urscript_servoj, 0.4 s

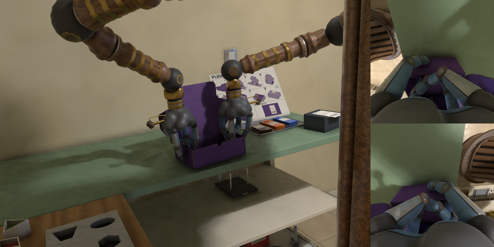R joints 32 72 -106 96 69 -79 -62, 644 -86 898, -1 -3 -100, -65 76 -2, 0, tips 0 41 118, 3 -8 176, 0 27 179, -20 8 181. L joints 37 85 -119 98 81 -59 -68, 655 149 895, 1 -6 -100, 67 74 -4, 0, tips 0 -35 121, 21 -5 181, -8 -14 177, -19 -1 180. Torso joints 465. Base. Camera -369 563 1299, 89 -38 -25, -41 -91 -9
servoj([0.5651, 1.2544, -1.8509, 1.6709, 1.2112, -1.3703, -1.0846]) # right
rq_move(255) # right
set_thumb([0.000, 0.041, 0.118]) # right
set_index([0.003, -0.008, 0.176]) # right
set_middle([0.000, 0.027, 0.179]) # right
set_ring([-0.020, 0.008, 0.181]) # right
servoj([0.6392, 1.4750, -2.0787, 1.7025, 1.4106, -1.0218, -1.1828]) # left
rq_move(255) # left
set_thumb([0.000, -0.035, 0.121]) # left
set_index([0.021, -0.005, 0.181]) # left
set_middle([-0.008, -0.014, 0.177]) # left
set_ring([-0.019, -0.001, 0.180]) # left
set_torso([0.465])
set_base([0.000, 0.000, 0.0000])

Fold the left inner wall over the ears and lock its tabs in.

servoj([0.4996, 1.2522, -1.8342, 1.6636, 1.2120, -1.3907, -0.9899]) # right
set_thumb([0.000, 0.035, 0.122]) # right
set_index([0.002, -0.007, 0.176]) # right
set_ring([-0.017, 0.005, 0.180]) # right
servoj([0.6963, 1.4893, -2.0805, 1.7062, 1.4342, -1.0192, -1.2832]) # left
set_index([0.014, -0.006, 0.178]) # left
set_middle([-0.006, -0.007, 0.174]) # left
set_ring([-0.005, 0.004, 0.172]) # left
set_base([0.000, 0.000, -0.0004])
